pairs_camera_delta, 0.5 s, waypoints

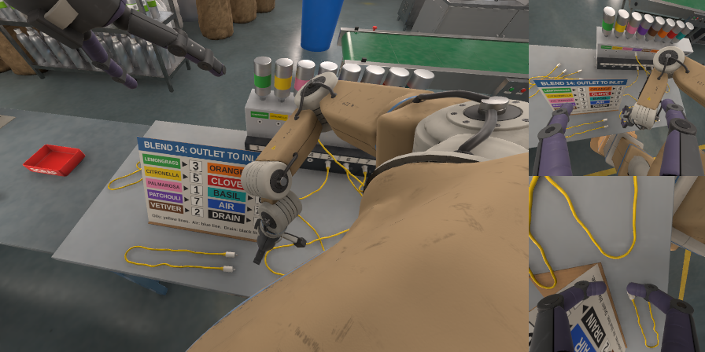R -1 199 620, -13 57 81, -40 72 -57, 26, tips 0 -22 130, 0 21 131. L -131 -138 293, 33 12 94, 94 3 -33, 126, tips 0 75 146, 0 -74 147. Base. Head -45 52. Camera 702, 0 -61 -79

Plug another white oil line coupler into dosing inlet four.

R: position x=+142 y=-64 z=+49 rotation rx=+1.1 ry=+15.0 rz=+21.3 grip=-1 thumb thumb_x=+0 thumb_y=+0 thumb_z=+1 index index_x=+0 index_y=+0 index_z=+0 | L: position x=-1 y=+0 z=+0 | base forward=+0 left=+0 turn_left=+0.0
